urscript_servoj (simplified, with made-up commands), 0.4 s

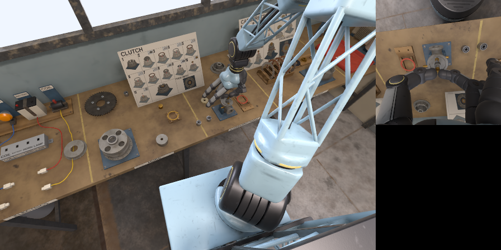R joints 41 25 24 126 -19 32 -91, 541 -178 127, 1 0 -100, 2 100 0, 1, tips 0 -15 158, 30 114 165, 0 9 160, -30 115 165. Torso joints 499. Camera 6 184 836, 51 -15 -85, -28 -96 0
servoj([0.7217, 0.4444, 0.4249, 2.1967, -0.3386, 0.5546, -1.5900])
rq_move(254)
set_thumb([0.000, -0.015, 0.158])
set_index([0.030, 0.114, 0.165])
set_middle([0.000, 0.009, 0.160])
set_ring([-0.030, 0.115, 0.165])
set_torso([0.499])

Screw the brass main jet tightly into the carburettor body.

servoj([0.5427, 0.4227, 0.2151, 2.1940, -0.1680, 0.5303, -0.9399])
rq_move(255)
set_thumb([0.000, -0.006, 0.154])
set_index([0.030, 0.111, 0.167])
set_middle([0.000, -0.001, 0.154])
set_ring([-0.030, 0.110, 0.168])
